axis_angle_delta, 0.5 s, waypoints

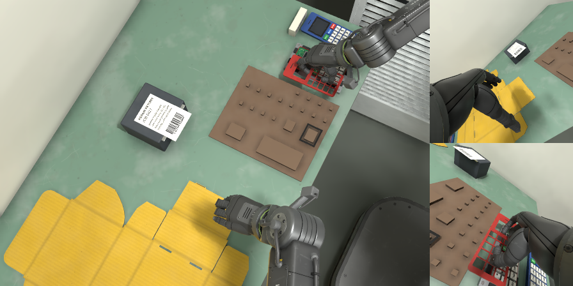R 512 -214 853, 1 16 -99, 100 -3 0, 18, tips 14 18 91, 14 60 92, 6 37 55, -8 33 50, -17 33 45. L 484 176 1012, 0 0 -100, -100 0 0, 81, tips 13 10 103, 18 -89 104, 3 -90 105, -11 -90 102, -24 -88 86. Camera 378 309 2010, 22 -22 -95, -88 -47 -9

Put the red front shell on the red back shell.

right position: 0.3 -4.6 -2.2; rotation: -0.32 0.85 -0.41 0.1; gripper: 0.3; thumb: 0.0 0.3 -0.1; index: 0.1 -0.5 -0.2; middle: 0.0 0.0 0.1; ring: 0.0 0.0 0.0; little: 0.1 0.0 0.0
left position: 0.0 0.1 0.0; rotation: 0.04 0.03 1.00 0.8
